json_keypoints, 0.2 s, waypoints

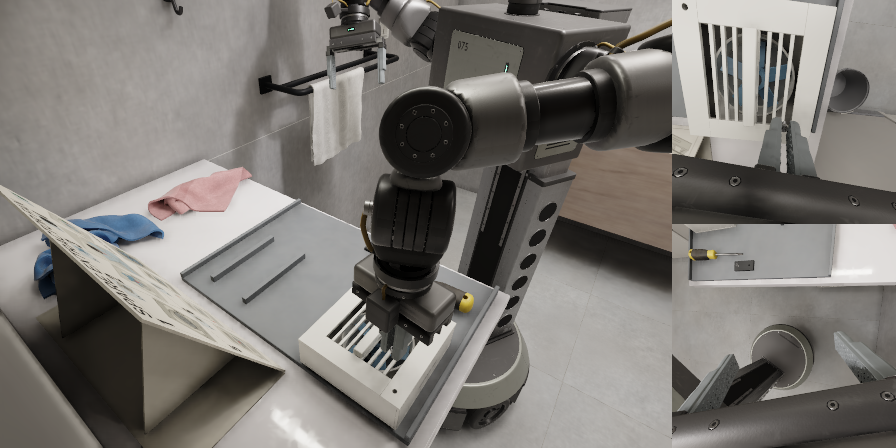R 354 -152 274, 14 41 -90, 70 -68 -20, 110. L 568 422 110, -1 -1 -100, -38 93 0, 8. Base. Camera 758 675 527, -32 -74 -59, -92 39 0
{"right": {"points": [337.1, -201.1, 381.6, 307.8, -107.4, 286.8, 399.5, -195.7, 260.3]}, "left": {"points": [569.0, 422.7, 230.1, 563.0, 434.8, 110.1, 573.4, 409.1, 110.2]}, "base": [0.0, 0.0, 0.000]}

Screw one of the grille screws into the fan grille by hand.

{"right": {"points": [337.2, -201.2, 381.3, 307.8, -107.5, 286.6, 399.4, -195.8, 260.0]}, "left": {"points": [585.3, 456.9, 217.5, 579.7, 465.8, 97.5, 590.3, 448.8, 97.4]}, "base": [0.2, 0.0, 0.000]}
